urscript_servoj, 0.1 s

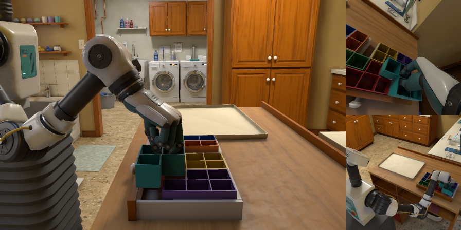R joints 43 25 96 21 -98 9, 583 -386 98, -1 2 -100, 99 -15 -2, 0, tips 15 40 124, 25 49 125, 9 53 125, -9 40 62, -20 38 55. Torso joints 289. Base. Camera 643 -903 314, -7 97 -25, 100 7 -1
servoj([0.7522, 0.4426, 1.6703, 0.3646, -1.7078, 0.1636])
rq_move(255)
set_thumb([0.015, 0.040, 0.124])
set_index([0.025, 0.049, 0.125])
set_middle([0.009, 0.053, 0.125])
set_ring([-0.009, 0.040, 0.062])
set_little([-0.020, 0.038, 0.055])
set_torso([0.289])
set_base([0.000, 0.000, 0.0000])

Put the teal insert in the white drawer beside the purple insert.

servoj([0.7491, 0.4447, 1.6597, 0.3727, -1.6991, 0.1655])
set_thumb([0.019, 0.072, 0.109])
set_index([0.019, 0.035, 0.118])
set_middle([0.005, 0.039, 0.116])
set_ring([-0.010, 0.041, 0.062])
set_little([-0.020, 0.039, 0.055])
set_base([0.000, 0.000, 0.0001])
